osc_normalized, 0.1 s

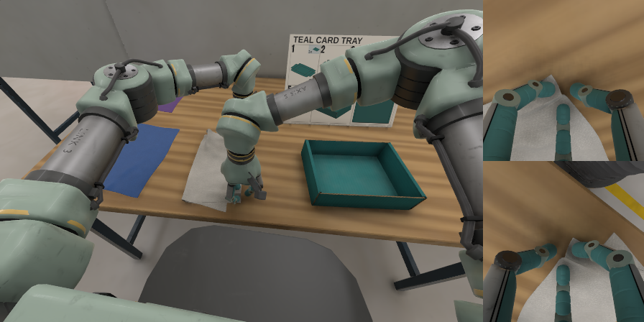R 385 57 815, 0 0 -100, -10 100 0, 24, tips 0 -18 147, 18 10 146, -18 10 146. L 605 83 815, 0 0 -100, 14 -99 0, 23, tips 0 18 146, 18 -10 146, -18 -11 146. Base. Head 9 49. Camera 102 12 1273, 65 10 -75, 15 -99 0

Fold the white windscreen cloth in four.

[0.008, 0.004, -0.003, 0.000, 0.000, 0.000, 0.77, 0.000, 0.011, 0.000, -0.008, -0.007, -0.002, 0.011, -0.007, -0.003, -0.011, 0.004, -0.001, 0.000, 0.000, 0.000, 0.76, 0.000, -0.011, 0.003, -0.007, 0.003, 0.002, 0.007, 0.004, 0.000, 0.000, 0.000, 0.000, 0.000, 0.000]
